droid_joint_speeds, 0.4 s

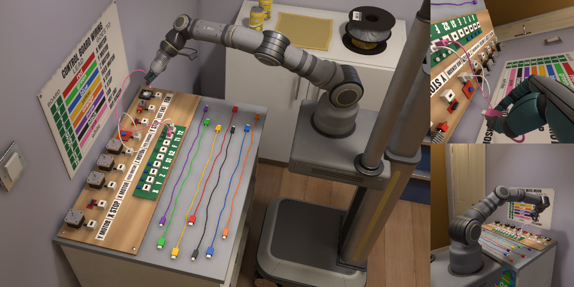R joints -17 56 -46 59 -88 -70 49, 681 58 1026, 52 4 -85, 12 99 12, 3, tips 14 28 104, 14 48 105, 6 37 53. Torso joints 571. Base. Camera 173 1101 1960, 17 -65 -74, -97 -26 0

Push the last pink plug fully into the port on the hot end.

[0.04, 0.27, 0.16, 0.12, 0.18, 0.17, -0.80, 1.00, -0.003, -0.012, 0.005, -0.004, 0.014, 0.005, 0.000, 0.000, 0.000, 0.000, 0.000, 0.000, 0.000]
